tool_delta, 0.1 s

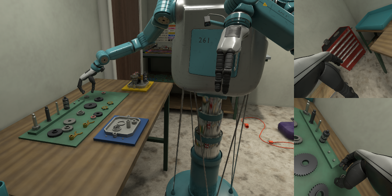R -365 404 1158, -1 100 -1, -99 -1 -11, 36, tips 15 22 124, 24 73 126, 6 72 125. L 195 156 511, 0 100 0, 40 0 91, 96, tips 15 12 123, 21 -106 124, 4 -106 125. Base. Camera 471, -1 37 93, 100 2 0

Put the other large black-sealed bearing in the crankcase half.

R460514500500500499499t500499500i500500500m500500500 L500500500 B500500500
